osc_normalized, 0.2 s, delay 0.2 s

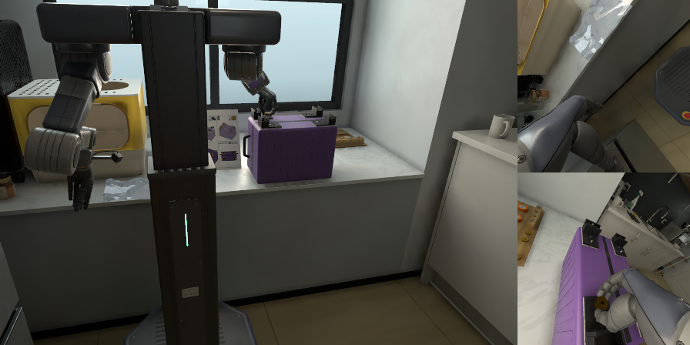R 599 -455 962, 2 -3 -100, -54 -84 1, 19, tips 13 30 124, 24 63 125, 6 64 125, -10 43 56, -22 42 51. L 127 306 812, -44 26 -86, -90 -4 44, 96, tips 15 12 123, 21 -106 124, 4 -106 125, -13 -107 122, -28 -104 102. Base. Camera -968 47 1392, 87 -26 -41, -27 -96 3

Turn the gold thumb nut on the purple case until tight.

[0.000, -0.009, 0.022, 0.005, 0.002, 0.185, 0.45, -0.001, -0.010, 0.001, -0.001, 0.016, 0.001, 0.000, 0.009, 0.001, 0.000, 0.000, 0.000, 0.000, 0.000, 0.000, 0.000, 0.000, 0.000, 0.000, 0.000, 0.000, -1.00, 0.000, 0.000, 0.000, 0.000, 0.000, 0.000, 0.000, 0.000, 0.000, 0.000, 0.000, 0.000, 0.000, 0.000, 0.000, 0.000, 0.000, 0.000]
